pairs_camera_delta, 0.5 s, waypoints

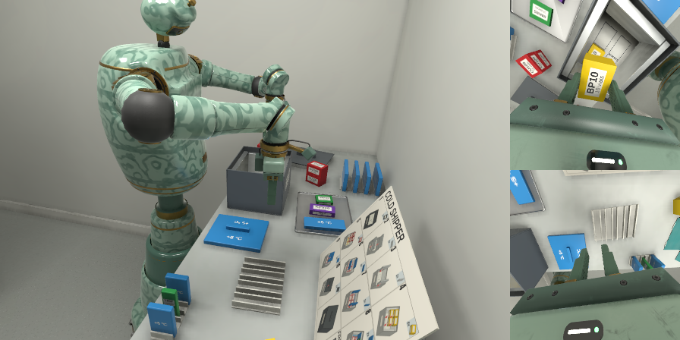R 43 69 791, -3 90 43, -6 42 -90, 24. L 67 -130 1152, -2 90 44, -99 3 -12, 51. Base. Camera 1498, 2 -90 -44

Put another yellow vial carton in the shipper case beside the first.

R: position x=+0 y=+0 z=+0 | L: position x=-15 y=+47 z=-48 rotation rx=-0.5 ry=+16.8 rz=+8.6 grip=-2
